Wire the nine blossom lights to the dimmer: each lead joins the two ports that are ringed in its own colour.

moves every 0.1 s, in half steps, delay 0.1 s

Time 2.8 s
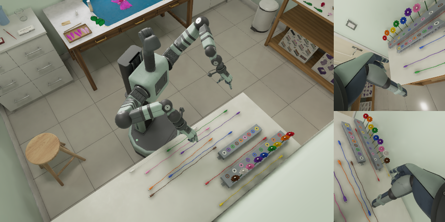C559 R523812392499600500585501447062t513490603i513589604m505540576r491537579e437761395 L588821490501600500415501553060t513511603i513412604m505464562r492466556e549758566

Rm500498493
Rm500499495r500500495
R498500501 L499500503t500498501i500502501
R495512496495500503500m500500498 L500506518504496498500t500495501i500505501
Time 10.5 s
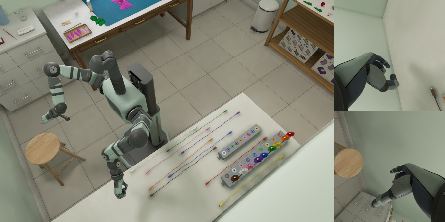C559 R286853448457577547427500432061t513489603i513589604m505536563r491534555e325762481 L430841321547587484532500595012t515478590i514444592m505464562r492466556e459753365

L524502503500496500500
L547506503500490500500e519496506
L572510503500486500500e526494511
L590512505500482500500
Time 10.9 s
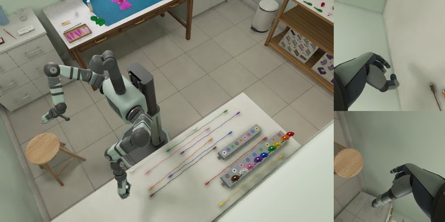C559 R286853448457577547427500432061t513489603i513589604m505536563r491534555e325762481 L437842322548587486528500596012t515478590i514444592m505464562r492466556e462752366

L599514505500480500500e550502510
L603514503500480500500e543496518
L602514506500480500500e511478530
L602514506500478500500e478464536
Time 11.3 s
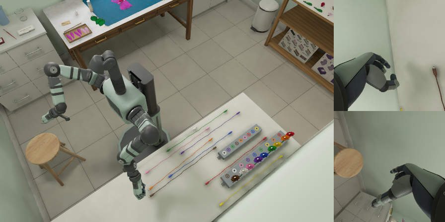C559 R286853448457577547427500432061t513489603i513589604m505536563r491534555e325762481 L459846322549587494513500599012t515478590i514444592m505464562r492466556e473752369

L602512506499478498500e472472528
L602512506499480498500e485486515
L604514505500480500500e498496505
L606516504500478500500e495502496
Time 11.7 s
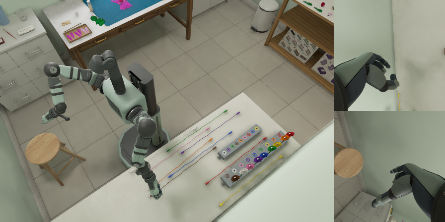C559 R286853448457577547427500432061t513489603i513589604m505536563r491534555e325762481 L482849323550587501497500600012t515478590i514444592m505464562r492466556e469746375

L606516504500478500500e485506485
L604512505500480500500e479510477
L602512506499480498500e479518468
L602514506499480498500e482530460
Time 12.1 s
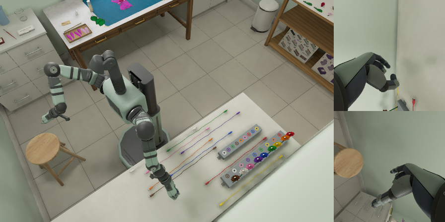C559 R286853448457577547427500432061t513489603i513589604m505536563r491534555e325762481 L505853324549587510481500598012t515478590i514444592m505464562r492466556e467747373

L602514506500480500500e484538456
L602514506500478500500e494544454
L603514503500478500500e521544462
L604514505500480500500e545540474
